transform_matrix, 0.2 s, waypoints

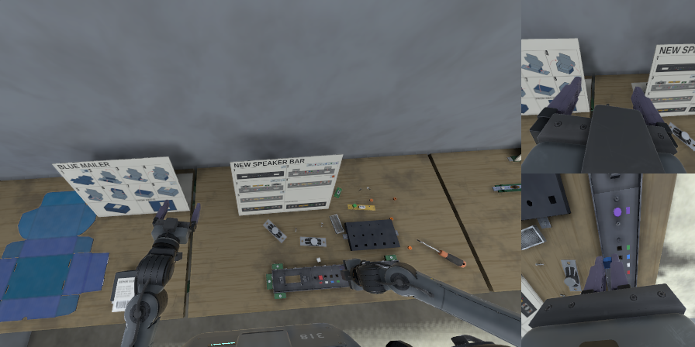R 112 -339 88, 0 0 -100, -100 -6 0, 15. L 371 252 312, 89 -6 -46, -15 -98 -15, 94. Base. Head -4 68. Camera 217 -4 945, 38 -3 -93, -7 -100 0
right matrix: 0.064 -0.998 0.004 0.112 -0.998 -0.064 0.000 -0.339 0.001 -0.004 -1.000 0.088; gripper: 0.015
left matrix: 0.438 -0.145 0.887 0.371 -0.195 -0.979 -0.064 0.252 0.878 -0.145 -0.457 0.312; gripper: 0.094
base: 0.000 0.000 0.000
head: -0.070 1.185

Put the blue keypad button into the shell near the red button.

right matrix: 0.012 -1.000 0.005 0.089 -1.000 -0.012 -0.001 -0.312 0.001 -0.005 -1.000 0.074; gripper: 0.011
left matrix: 0.438 -0.146 0.887 0.371 -0.195 -0.979 -0.064 0.252 0.878 -0.145 -0.457 0.312
